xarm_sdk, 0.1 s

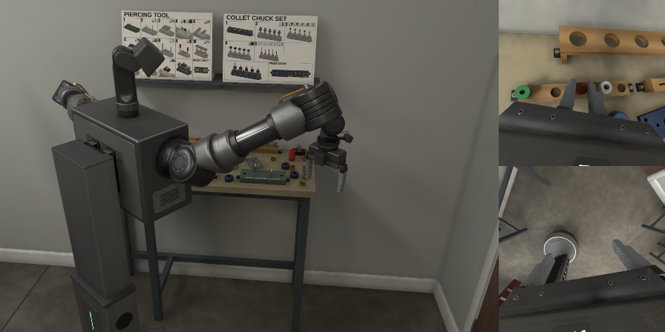R 453 -443 317, 0 0 -100, 0 -100 0, 110. L 524 690 47, 61 26 -75, 39 -92 0, 22. Base. Camera -645 -1126 1032, 65 60 -46, 68 -73 1
right.set_servo_cartesian([452.6, -442.7, 316.7, 180.0, 0.0, 0.0])
right.set_gripper_position(850)
left.set_servo_cartesian([524.4, 690.3, 47.5, -179.8, -41.8, 22.8])
left.set_gripper_position(171)
base.move(0.0, 0.0, 0.0)

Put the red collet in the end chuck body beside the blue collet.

right.set_servo_cartesian([452.7, -442.8, 316.7, 180.0, 0.0, 0.0])
left.set_servo_cartesian([524.5, 690.4, 57.3, -179.8, -41.9, 22.8])
left.set_gripper_position(1)
